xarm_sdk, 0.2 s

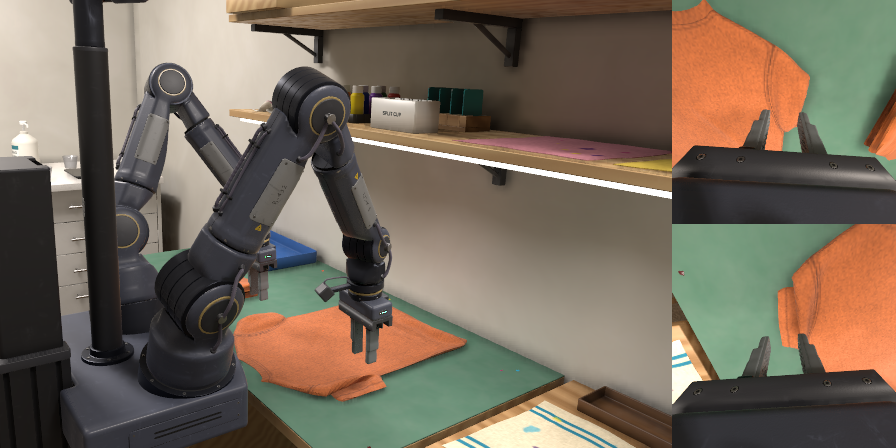R 389 -219 95, 7 3 -100, 5 100 4, 35. L 373 164 96, 7 0 -100, 1 100 0, 35. Base. Camera -308 -1040 615, 58 78 -24, 80 -59 4
right.set_servo_cartesian([388.6, -219.2, 94.5, 177.8, 3.7, 176.7])
right.set_gripper_position(268)
left.set_servo_cartesian([373.1, 163.8, 95.8, -179.9, 3.8, 179.7])
left.set_gripper_position(271)
base.move(0.0, 0.0, 0.0)

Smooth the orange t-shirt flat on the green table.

right.set_servo_cartesian([390.9, -219.8, 75.1, 177.2, 2.7, 176.5])
left.set_servo_cartesian([372.7, 160.0, 77.4, -179.8, 2.7, 179.7])
base.move(0.1, 0.0, 0.0)
